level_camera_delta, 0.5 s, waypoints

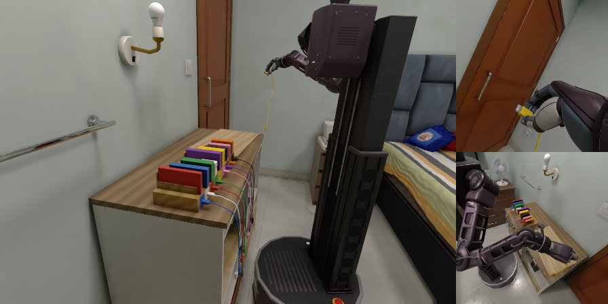R 246 38 1529, -45 79 43, -17 -55 82, 11, tips 13 28 105, 21 50 106, 6 51 105, -8 36 47, -18 35 43. Base. Camera 1214, 1 34 94, 100 -3 0

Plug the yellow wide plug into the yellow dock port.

R565540533479530487489t503522492i498488496m499490496r500500500l500500500 B500500500
